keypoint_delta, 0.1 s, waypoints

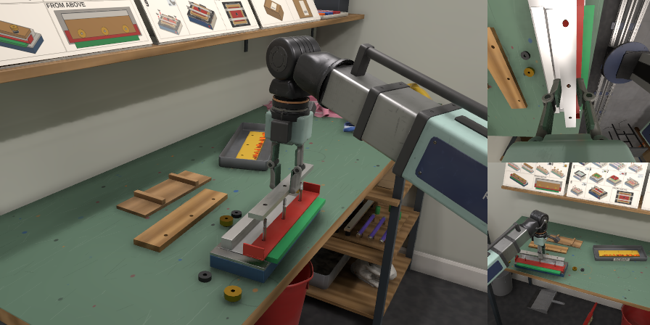R 87 353 822, 0 100 1, 90 0 -44, 26. Base. Camera 469, 1 36 93, 100 -3 0

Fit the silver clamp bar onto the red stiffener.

R500506488508500494494500501 B500500500
